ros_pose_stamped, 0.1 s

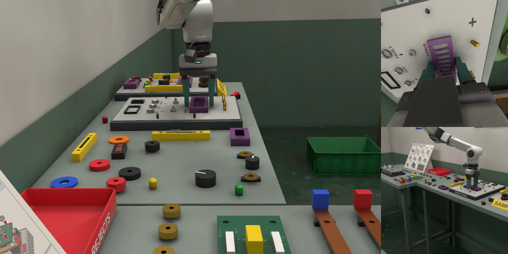R 680 -249 41, -1 0 -100, -100 7 1, 54. Base. Camera 734 823 310, -3 -95 -30, -100 3 -3
pose: {position: {x: 0.6805, y: -0.2486, z: 0.0415}, orientation: {x: 0.681, y: -0.732, z: -0.003, w: 0.001}}
gripper: {position: 0.0542}
base: {forward: 0.0000, left: 0.0000, turn_left: 0.000}

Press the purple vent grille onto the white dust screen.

pose: {position: {x: 0.6806, y: -0.2486, z: 0.0421}, orientation: {x: 0.681, y: -0.732, z: -0.002, w: 0.000}}
gripper: {position: 0.0612}
base: {forward: 0.0000, left: -0.0001, turn_left: 0.000}
